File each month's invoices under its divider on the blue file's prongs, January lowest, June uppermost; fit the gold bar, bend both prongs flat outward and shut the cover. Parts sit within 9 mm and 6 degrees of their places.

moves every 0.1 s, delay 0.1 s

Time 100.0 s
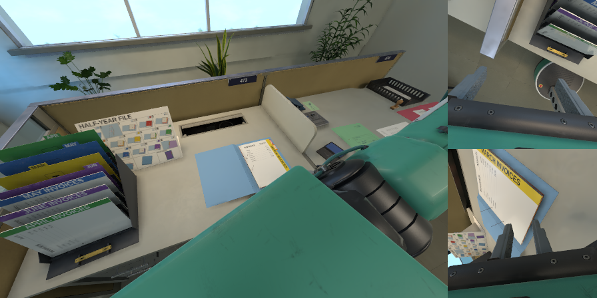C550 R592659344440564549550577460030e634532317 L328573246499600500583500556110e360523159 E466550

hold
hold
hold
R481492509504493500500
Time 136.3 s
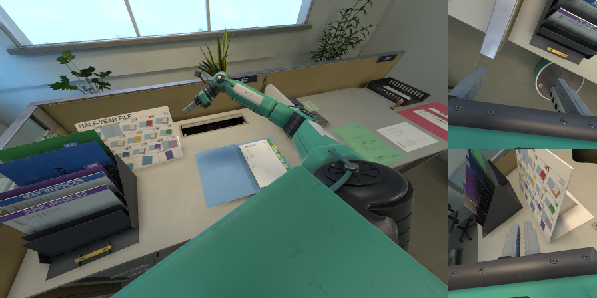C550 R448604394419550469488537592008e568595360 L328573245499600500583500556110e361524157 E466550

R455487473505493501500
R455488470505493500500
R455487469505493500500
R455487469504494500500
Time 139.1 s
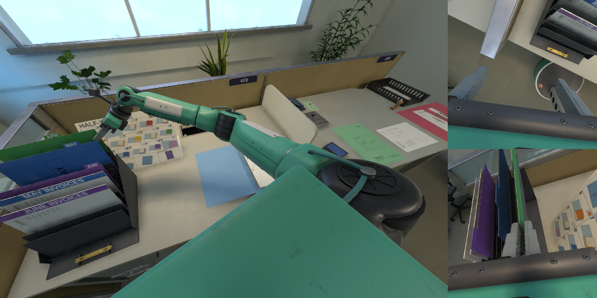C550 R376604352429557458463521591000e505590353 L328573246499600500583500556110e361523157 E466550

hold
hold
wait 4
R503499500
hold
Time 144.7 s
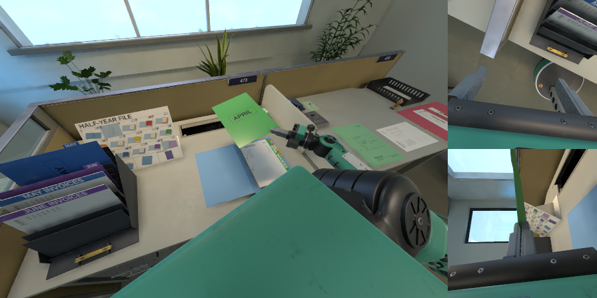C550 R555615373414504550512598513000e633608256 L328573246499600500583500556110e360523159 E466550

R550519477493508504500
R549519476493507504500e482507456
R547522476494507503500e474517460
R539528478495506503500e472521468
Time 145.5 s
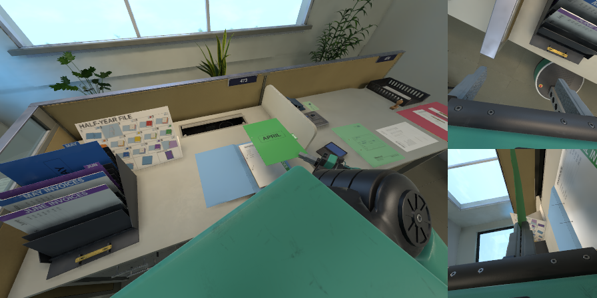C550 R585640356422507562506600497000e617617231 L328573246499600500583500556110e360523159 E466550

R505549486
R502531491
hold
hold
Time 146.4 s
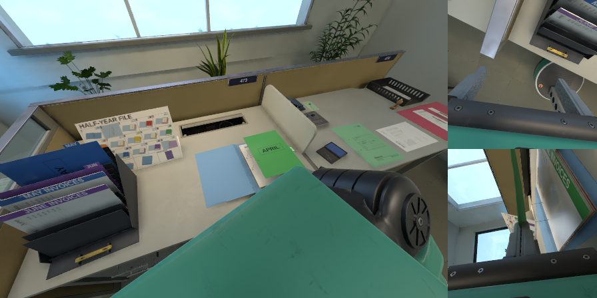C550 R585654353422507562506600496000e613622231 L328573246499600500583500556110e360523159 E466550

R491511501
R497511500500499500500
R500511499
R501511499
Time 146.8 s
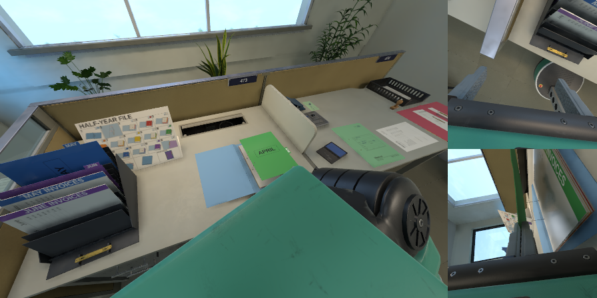C550 R582658353420507560507600497000e612624233 L328573246499600500583500556110e360523159 E466550

R501511499
R500509499499500500500
R499505497493502500500
R498500496488503500500
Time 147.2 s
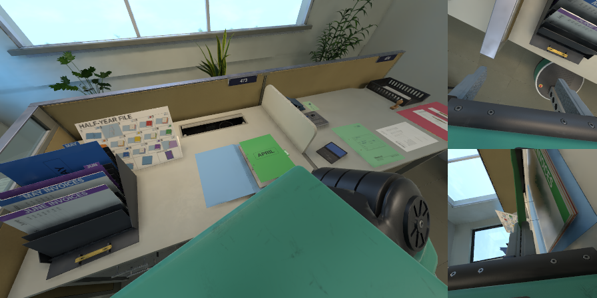C550 R582662353420509560507600496000e612624233 L328573246499600500583500556110e360523159 E466550

R499498496
R499499498497501500530
hold
hold
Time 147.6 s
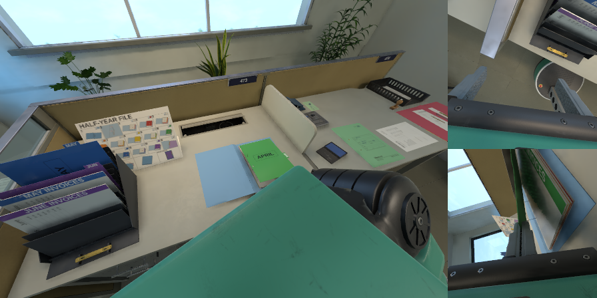C550 R581662352422515561507599485030e614621231 L328573246499600500583500556110e360523159 E466550

hold
R501500500499499499500
R501503500496499493500
R501507500493499487500
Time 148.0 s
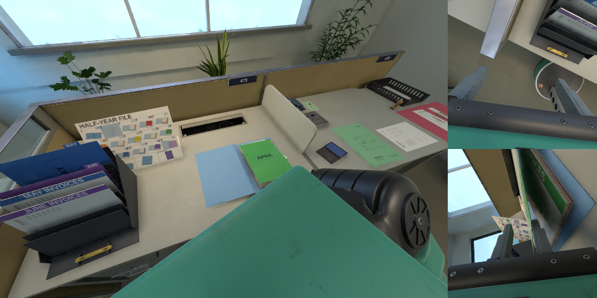C550 R581662352422517560509598484030e616619232 L328573246499600500583500556110e360523159 E466550

R501508499491499484500
R501508499490499484500e529468510
R501508499490499484500e526470513
R501508500490499483500e524472515
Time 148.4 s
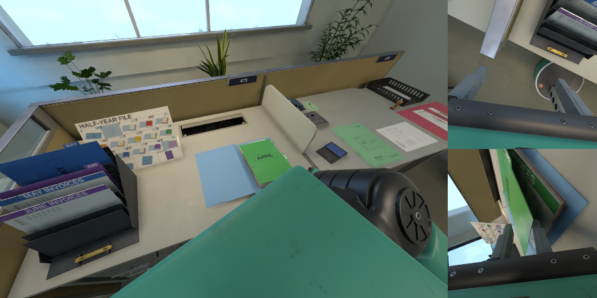C550 R581666352428542555531591472030e627606235 L328573246499600500583500556110e360523159 E466550

R502507500490499483500e523473518
R503506498491499485500e518477516
R509503493495499491500e504491500
R515500488e491505484
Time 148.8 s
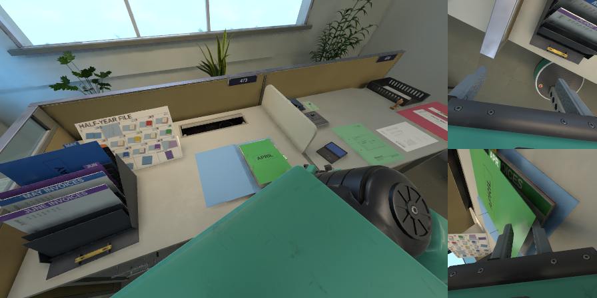C550 R582669351439564547551577461030e634598240 L328573246499600500583500556110e360523159 E466550

R517493486e485511476
R516484487e485509476
R515474488e484508476
R513470490e485507479
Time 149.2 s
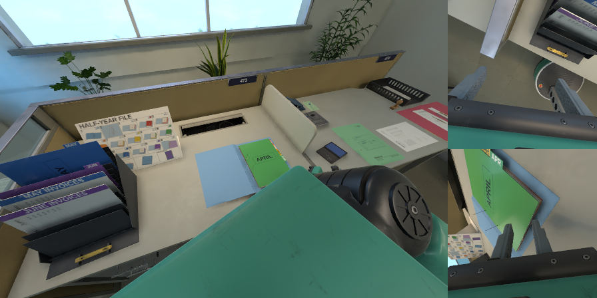C550 R588665346440564547551576461030e627602230 L328573246499600500583500556110e360523159 E466550

R508479494e490505488
hold
hold
hold
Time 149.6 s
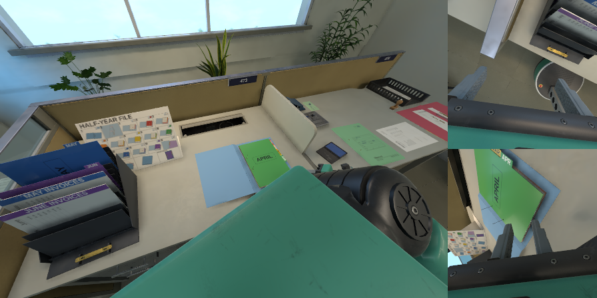C550 R591658344440565547551576461030e625603227 L328574246499600500583500556110e360523159 E466550

hold
hold
R500500500
R499500500
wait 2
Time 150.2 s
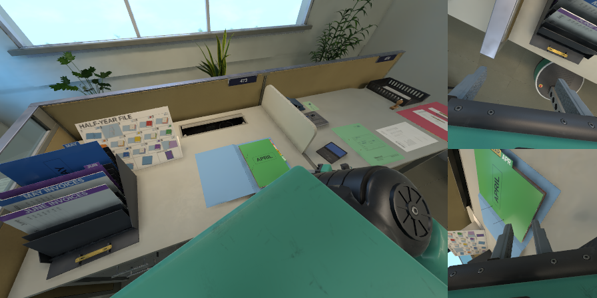C550 R591658344440564547551577461030e625603227 L328574246499600500583500556110e360523159 E466550

R497499500500499500500e498504500
R478493504503495500500e487521502
R457486508507490501500e474541506
R445483510508487501500e468549511
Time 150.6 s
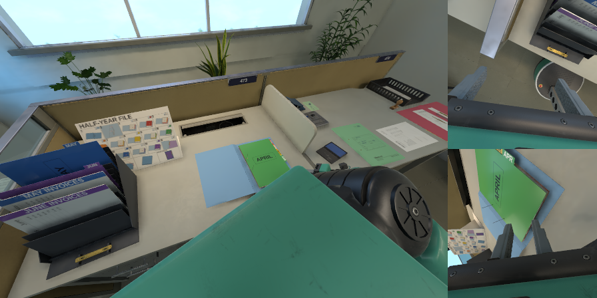C550 R584656345437563546553578466030e619612228 L328573246499600500583500556110e360523159 E466550

R444483511508486500500e478538518
R445482511509486500500e492522522
R446482510509486500500
R446482509508487501500
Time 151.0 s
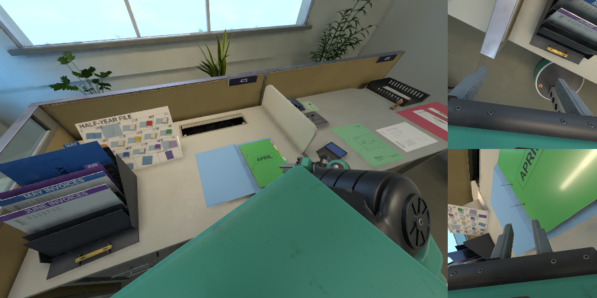C550 R561649349429557540558581487030e615623236 L328574246499600500583500556110e360523159 E466550

R445482510508487501500
R445482510509487501500
R445482510509486501500e505509544
R446482509509486501500e504508548
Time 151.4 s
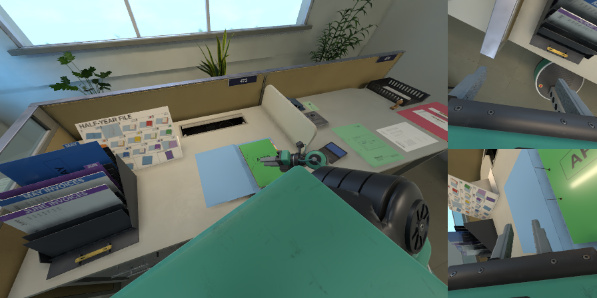C550 R538642354421552533558581508030e615629252 L328574246499600500583500556110e360523159 E466550

R446482509509487500500
R446482508509487500500
R446482507508486501500
R447483506508486501500
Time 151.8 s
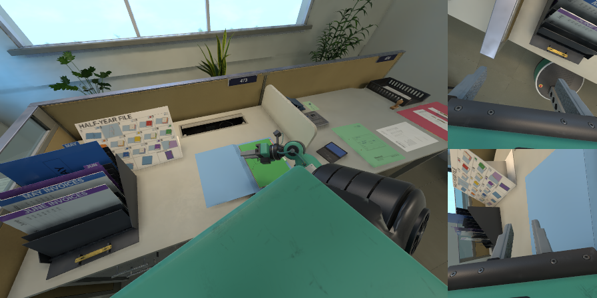C550 R515634357416549523554579530030e613633274 L328573246499600500583500556110e360523159 E466550

R448484504509486501500
R448484501510486501500
R449485498509485501479
R450485496509485500500
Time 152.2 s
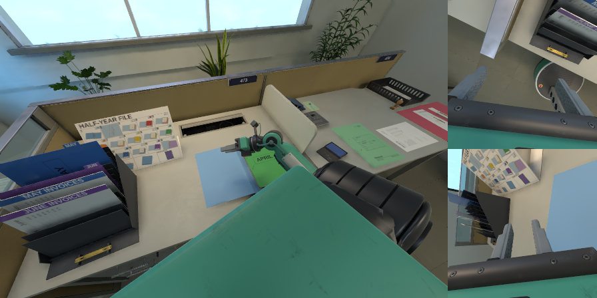C550 R492628358412546512545574550029e603637295 L328573246499600500583500556110e360523158 E466550

R450486494510485500500e464507541
R451487491510485501500
R452487488510484501500
R453488486510484501500
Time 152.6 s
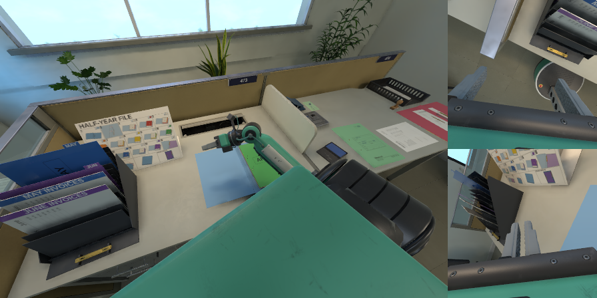C550 R472622355411545499532565568008e589639311 L328574246499600500583500556110e360523158 E466550

R453488484510484501500
R454490481510483501500
R456490479511483500500e455500524
R457491477511483500500
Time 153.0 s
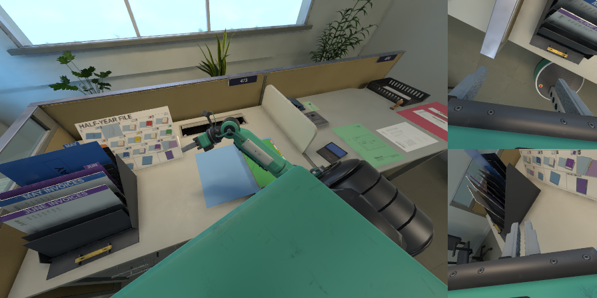C550 R452618348413546485514554583008e571639323 L328574246499600500583500556110e361523158 E466550

R456491477511483501500
R456491477511483501500
R457490477510483501500
R458491478510483500500
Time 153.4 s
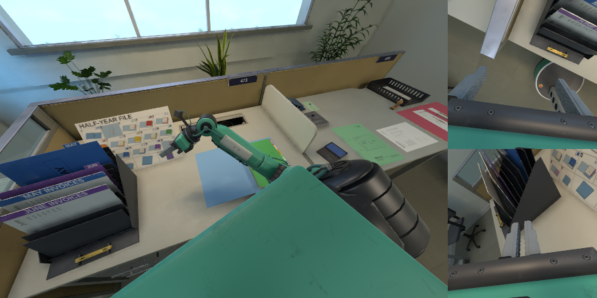C550 R431614338419550470489538592008e552636331 L328574246499600500583500556110e361523158 E466550

R458491478511484501500e450487513
R458492478511484501500e450487509
R459497478510485501500
R462511480507490500500
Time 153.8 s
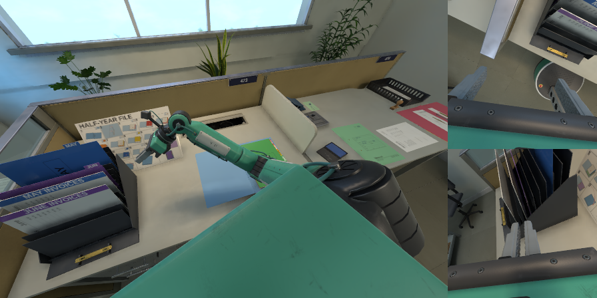C550 R413612329427555460467524591008e532630336 L328574246499600500583500556110e361523158 E466550

R468524482503495500500
R482519489
R495507496
hold
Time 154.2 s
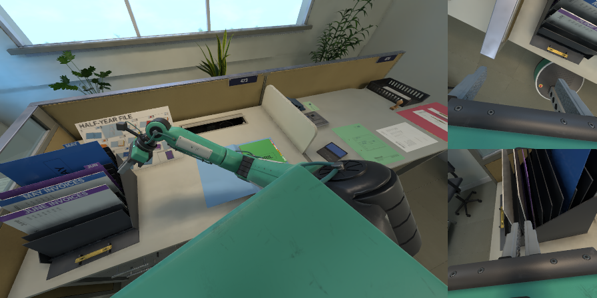C550 R403619324429556458463521590008e525630334 L328574246499600500583500556110e361523158 E466550

hold
hold
hold
hold
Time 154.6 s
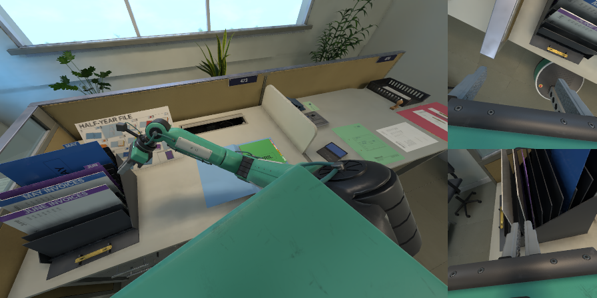C550 R403619324429556458463521591008e525630334 L328574246499600500583500556110e361523158 E466550

hold
hold
R492502496501500500500
R482505491501499501500
R478506489
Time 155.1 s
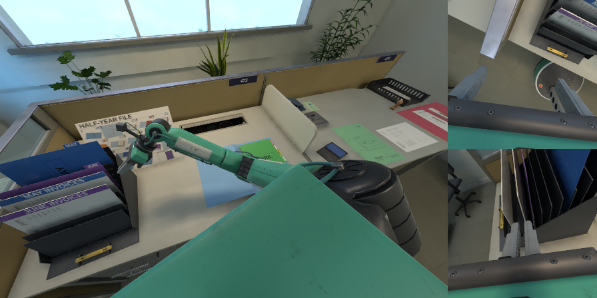C550 R401620323429556458463521591008e522630333 L328574246499600500583500556110e361523158 E466550

R480506490
R482505491e482500491
R484505491
R491503494
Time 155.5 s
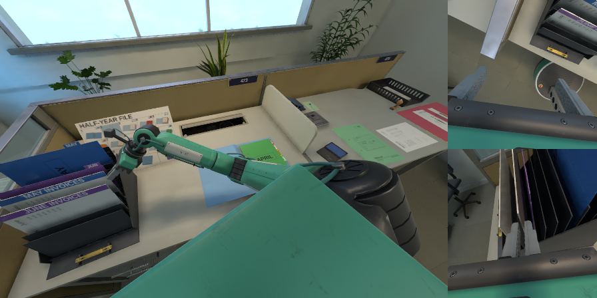C550 R391623319429556458462521590008e515630329 L328574246499600500583500556110e361523158 E466550

hold
R501499500
R502499500500500500492
hold
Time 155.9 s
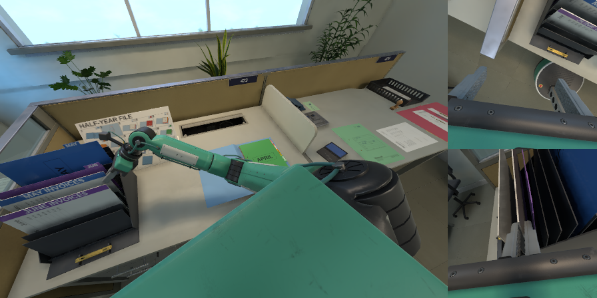C550 R390623318429556458462520590006e514630329 L328574246499600500583500556110e361523158 E466550

hold
hold
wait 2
R499475504
R497452508500500500500
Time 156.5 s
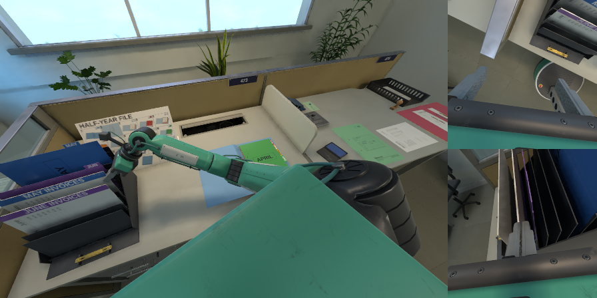C550 R390621319429556458463521590001e513628330 L328574246499600500583500556110e361523158 E466550

R496439511
R499444511e480474515
R508451513
R519461515
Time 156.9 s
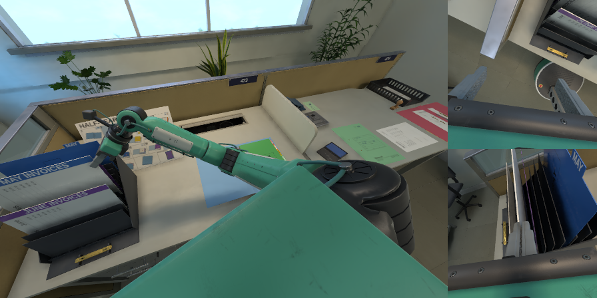C550 R389600323429557458463520591001e507617337 L328574246499600500583500556110e361523158 E466550

R535475520
R548486522
R554493523e539508511
R554493523e539508508
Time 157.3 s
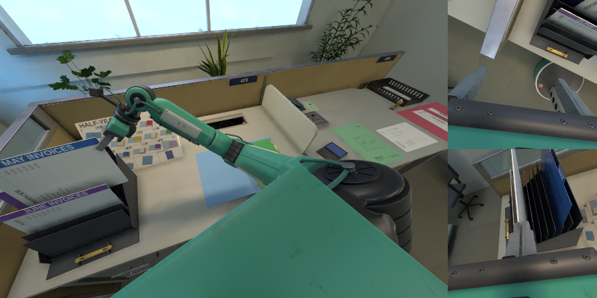C550 R404591331429557458463520591001e519617344 L328573246499600500583500556110e361523158 E466550

R554494523e540506508
R554494523e542504508
R555495524e542503507
R554494524
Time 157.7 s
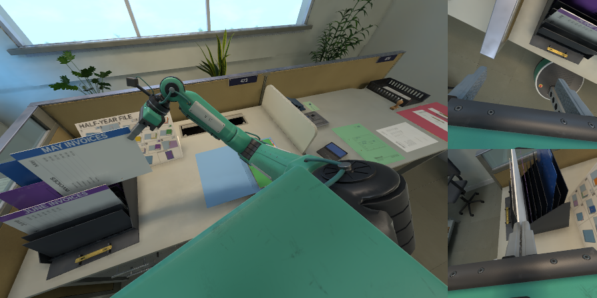C550 R426588341429557458463520591001e536619347 L328574246499600500583500556110e361524158 E466550

R555494523
R554494523
R555495523e541499500
R554495523
